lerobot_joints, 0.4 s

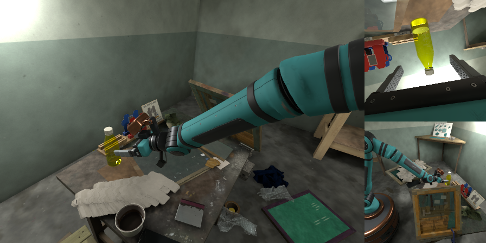R joints 2 18 117 -49 -32 35, 903 64 133, 86 38 -35, -40 92 0, 110. Camera 395 325 569, 57 -64 -52, -72 -69 6
{"j1.pos": 1.7, "j2.pos": 18.2, "j3.pos": 116.7, "j4.pos": -49.0, "j5.pos": -32.2, "j6.pos": 34.7, "grip.pos": 100}

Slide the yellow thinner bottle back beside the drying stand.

{"j1.pos": 2.3, "j2.pos": 16.6, "j3.pos": 117.6, "j4.pos": -51.0, "j5.pos": -31.8, "j6.pos": 36.6, "grip.pos": 100}
